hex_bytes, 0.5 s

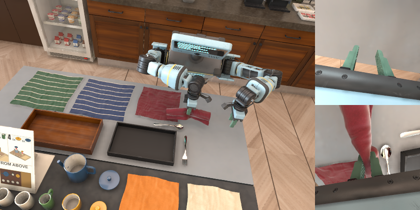R 259 915 824, 0 100 0, -13 0 -99, 14. L 490 903 752, 1 100 1, 13 -1 99, 40. Base. Camera 1010, 6 73 68, 100 -9 0

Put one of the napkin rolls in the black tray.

800800800800800800ED1800800800800800800A3989B723800
